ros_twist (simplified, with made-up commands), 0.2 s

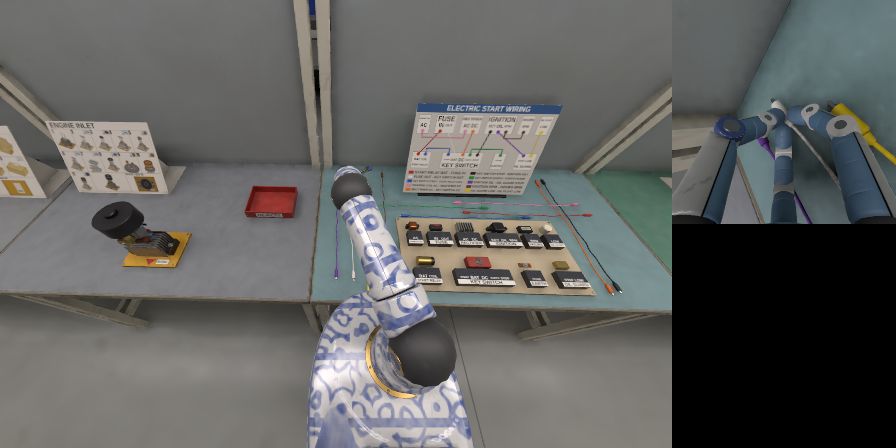R 817 87 17, 79 1 -61, -61 0 -79, 6, tips 0 -8 147, 11 6 147, -12 6 147. Base. Head 0 55. Camera 11 151 769, 57 0 -82, 0 -100 0

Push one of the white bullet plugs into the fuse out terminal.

twist: {linear: {x: 0.000, y: -0.001, z: -0.005}, angular: {x: 0.00, y: 0.00, z: 0.00}}
gripper: {position: 0.008}
thumb: {thumb_x: 0.000, thumb_y: 0.000, thumb_z: 0.000}
index: {index_x: -0.010, index_y: -0.022, index_z: -0.012}
middle: {middle_x: 0.009, middle_y: -0.022, middle_z: -0.008}
cmd_vel: {linear: {x: 0.000, y: 0.000}, angular: {z: 0.00}}
head: {pan: 0.00, tilt: 0.00}
